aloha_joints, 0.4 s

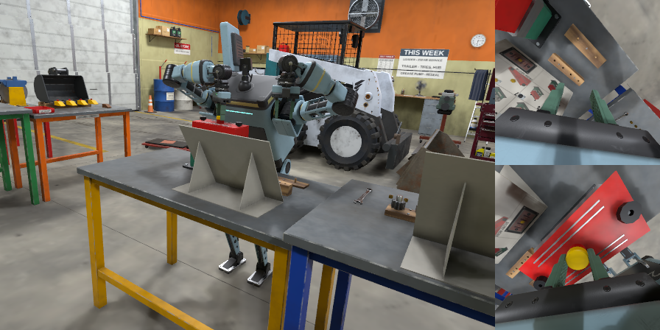R joints 148 10 -83 104 117 -94 126, 368 24 1047, 1 0 -100, -49 -87 0, 38. L joints 165 70 -96 114 119 -115 -101, 379 365 1097, 0 1 -100, -50 87 1, 50. Torso joints 338. Base. Camera 1641 1001 1269, -81 -52 -27, -55 83 6
[2.874, 1.220, -1.674, 1.988, 2.071, -2.010, -1.758, 0.45, 2.583, 0.178, -1.455, 1.813, 2.049, -1.647, 2.192, 0.34, 0.338, 0.000, 0.000, 0.000]

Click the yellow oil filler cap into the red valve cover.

[2.875, 1.221, -1.674, 1.990, 2.072, -2.011, -1.757, 0.45, 2.589, 0.177, -1.448, 1.810, 2.057, -1.654, 2.193, 0.54, 0.338, 0.000, 0.000, 0.000]
